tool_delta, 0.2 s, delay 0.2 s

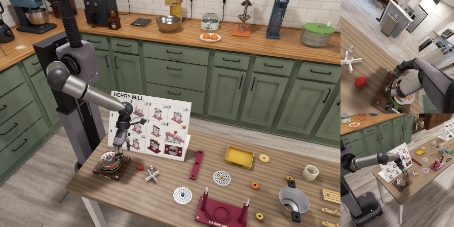R -219 811 693, 13 98 -11, -41 -5 -91, 40, tips 13 13 104, 20 66 105, 5 66 105, -8 34 55. Base. Camera 921, -1 64 77, 100 1 0

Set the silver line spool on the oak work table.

R428523466494524529501t500500500i500500500m500500500r500500500 B500500500
